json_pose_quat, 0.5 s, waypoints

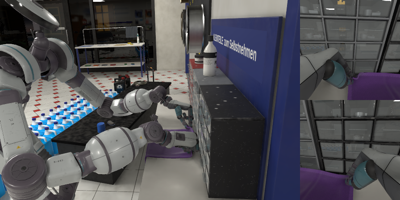R 830 -146 867, 26 52 -81, 97 -14 22, 0, tips 22 45 154, 26 64 155, 9 56 78. L 831 124 869, 26 -53 -81, -96 -22 -17, 0, tips 17 -48 153, 25 -67 156, 8 -56 78. Camera 765 -1116 1422, -11 95 -31, 99 10 -5
{"right": {"position": [0.830, -0.146, 0.867], "rotation": [0.107, -0.698, -0.647, -0.287], "gripper": 0.000, "thumb": [0.022, 0.045, 0.154], "index": [0.026, 0.064, 0.155], "middle": [0.009, 0.056, 0.078]}, "left": {"position": [0.831, 0.124, 0.869], "rotation": [0.122, 0.727, -0.613, 0.284], "gripper": 0.000, "thumb": [0.017, -0.048, 0.153], "index": [0.025, -0.067, 0.156], "middle": [0.008, -0.056, 0.078]}}

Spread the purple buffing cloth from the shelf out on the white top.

{"right": {"position": [0.830, -0.146, 0.868], "gripper": 0.022, "thumb": [0.021, 0.028, 0.153], "index": [0.022, 0.089, 0.154], "middle": [0.009, 0.054, 0.092]}, "left": {"gripper": 0.024, "thumb": [0.022, -0.027, 0.153], "index": [0.021, -0.091, 0.155], "middle": [0.008, -0.055, 0.089]}}
